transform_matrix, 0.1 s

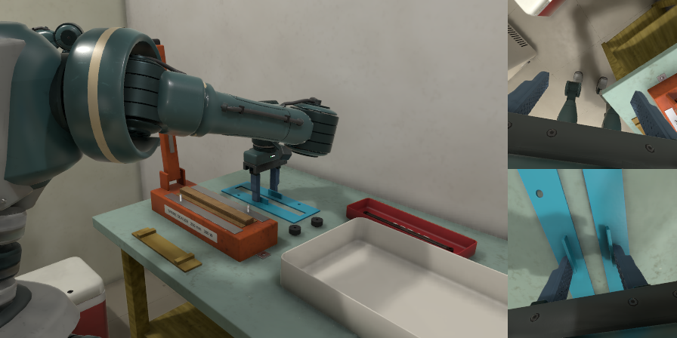R 507 -366 18, 0 0 -100, -78 63 0, 53. L 473 87 192, 0 0 -100, 0 -100 0, 110. Base. Camera -517 -463 462, 93 11 -34, 12 -99 0
right matrix: -0.630 -0.776 0.002 0.507 -0.776 0.630 0.003 -0.366 -0.003 0.000 -1.000 0.018; gripper: 0.053
left matrix: 1.000 0.000 0.000 0.473 0.000 -1.000 0.000 0.087 0.000 0.000 -1.000 0.192; gripper: 0.110
base: 0.000 0.000 0.000

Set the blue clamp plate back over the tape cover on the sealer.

right matrix: -0.630 -0.776 0.002 0.507 -0.776 0.630 0.003 -0.366 -0.003 0.000 -1.000 0.025; gripper: 0.044
